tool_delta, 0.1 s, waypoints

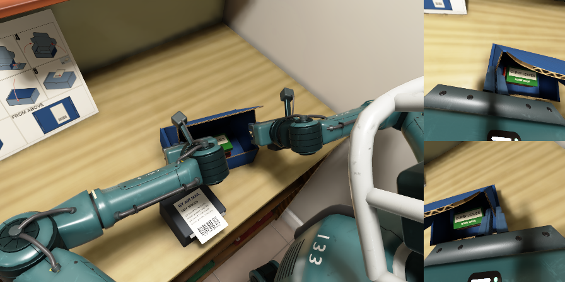R 194 625 513, -28 71 65, 93 2 37, 9. L 1 625 430, -27 71 65, 92 -1 39, 2. Base. Camera 758, 10 80 59, 99 -13 0

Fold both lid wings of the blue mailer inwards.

R498499498500501500503 L497501501499501500501 B500500500
